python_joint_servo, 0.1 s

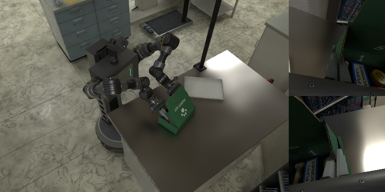R joints 137 6 -118 113 -70 -28 20, 624 -86 113, 90 -2 -43, -4 -100 -4, 2. L joints 136 7 -123 122 -74 -41 29, 618 119 106, 96 2 -29, 2 -100 2, 2. Torso joints 616. Base. Camera 1059 -792 1423, -40 45 -80, 75 66 -1
right.servo_j([2.385, 0.105, -2.062, 1.975, -1.225, -0.482, 0.347])
right.gripper.move(0.002)
left.servo_j([2.377, 0.122, -2.154, 2.133, -1.294, -0.722, 0.510])
left.gripper.move(0.002)
torso.move(0.616)
base.move(0.000, 0.000, 0.000)

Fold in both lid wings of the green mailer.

right.servo_j([2.384, 0.038, -2.149, 2.074, -1.264, -0.667, 0.509])
right.gripper.move(0.000)
left.servo_j([2.372, 0.118, -2.162, 2.135, -1.294, -0.722, 0.506])
left.gripper.move(0.000)
